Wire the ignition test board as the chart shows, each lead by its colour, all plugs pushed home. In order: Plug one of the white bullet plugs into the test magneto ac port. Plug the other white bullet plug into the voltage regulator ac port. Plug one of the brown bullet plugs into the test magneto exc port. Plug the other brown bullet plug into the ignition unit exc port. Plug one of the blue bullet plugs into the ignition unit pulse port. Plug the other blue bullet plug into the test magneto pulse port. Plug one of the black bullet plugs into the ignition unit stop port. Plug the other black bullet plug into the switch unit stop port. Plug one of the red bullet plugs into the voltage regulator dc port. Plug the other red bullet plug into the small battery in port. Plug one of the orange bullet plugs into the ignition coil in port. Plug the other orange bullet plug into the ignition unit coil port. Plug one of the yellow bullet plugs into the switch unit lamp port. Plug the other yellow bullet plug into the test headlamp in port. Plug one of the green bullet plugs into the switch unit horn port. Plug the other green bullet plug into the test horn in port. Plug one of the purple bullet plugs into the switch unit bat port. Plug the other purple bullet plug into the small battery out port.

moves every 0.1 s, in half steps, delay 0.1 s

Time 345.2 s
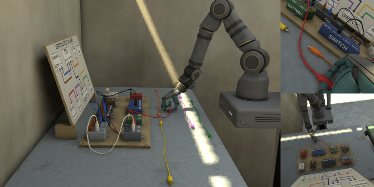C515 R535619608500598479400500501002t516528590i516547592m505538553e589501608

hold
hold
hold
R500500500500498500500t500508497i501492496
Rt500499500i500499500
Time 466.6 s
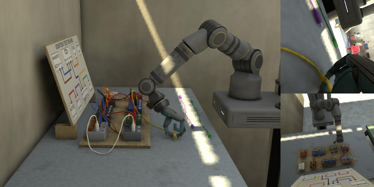C515 R535618528500592461600500499003t515526590i515546592m505537553e568523553

hold
hold
hold
R499500502t500504498i501494497
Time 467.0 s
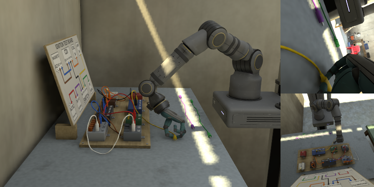C515 R535618528500592461600500499003t516526590i515546592m505537553e568524553

Rt500502499i501498499
Rt500499500i500501500
Ri500501500
R499498502t500498500i500501500
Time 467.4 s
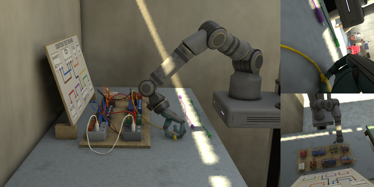C515 R535619528500592461600500499004t516526590i516547593m505537553e568524553

R499496502t500497500i500502500
R499490502t499494500i499506499m500500501
R501484503t498491501i498512498m500499505
R501474503t499495500i499510499m500498506
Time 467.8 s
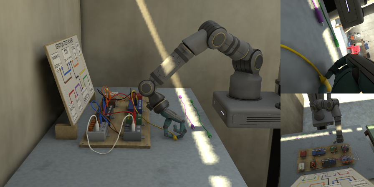C515 R535618528500592461600500499012t515521590i515552592m505537553e568524553

R501468503t499500500m500499506
R499460502m500500505
R499458502
R500466500
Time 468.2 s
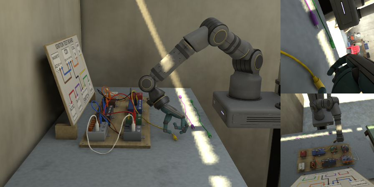C515 R535613528500592461600500499017t514518591i514560592m505536561e569521553

hold
hold
hold
hold
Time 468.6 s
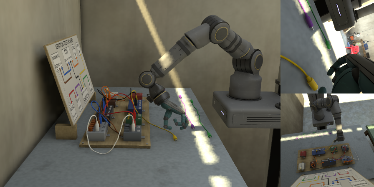C515 R535610528500592461600500499017t514519591i514560592m505536562e570519554

R496506502493496500500t501503500i500497500
R493514500486490500500t500502499i500498499
R493522500478484500500t501507498i501493498m500500499
R494526501476482501500t500501500i500499500m500500501
R496528502478484500500t501505499i501495499m500500499
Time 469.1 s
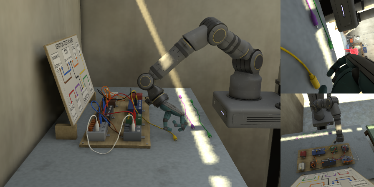C515 R534612527502589455600500504010t514523589i515556590m505536561e569521555

R498526503t500498501i500501501m500500501
R499524502491494499500t500498501
R501520503
R501518503
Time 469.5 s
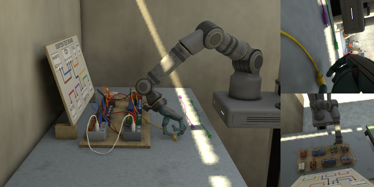C515 R534616527505586449600501510010t514523590i515555591m505536562e566524556

R499512502
R499508502
hold
hold
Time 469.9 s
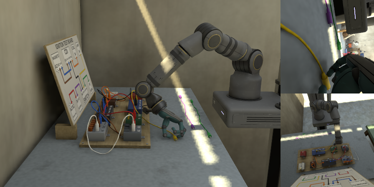C515 R534618527505585448599500510012t514522591i515556591m505536562e565526556

hold
Rt500503500i500498500
Rt500505500i500495500
R502500501
Rt500503500i500495500
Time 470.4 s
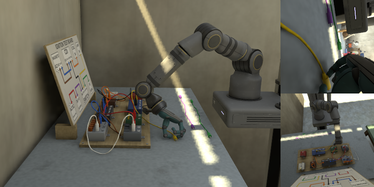C515 R534618527505585448599500510007t514525591i515553591m505536562e564526556

Rt500502500i500495500
Rt500502500i500495500
Rt500498500i500499500
Rt501503497i501495497m500500499
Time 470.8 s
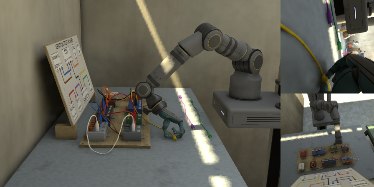C515 R534618527505585448599500510003t514527591i515549592m505536562e565526555

Rt501510494i502490493m500500497
Rt502514492i503487492
Rm500500497
Rt501515493i503486492m500500497
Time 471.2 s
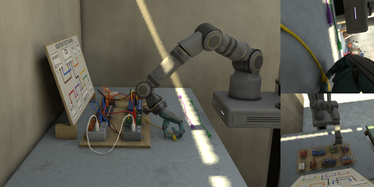C515 R534618527505585448599500510003t515527590i515548591m505536560e565526555

hold
Rm500500497
Ri503486491
hold
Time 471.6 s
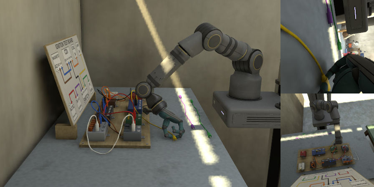C515 R534618527505585448599500510003t515527590i515548592m505536556e565526556

Rt502515492m500500498
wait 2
R500498500m500501499
R500496500
R500492500
R499488502
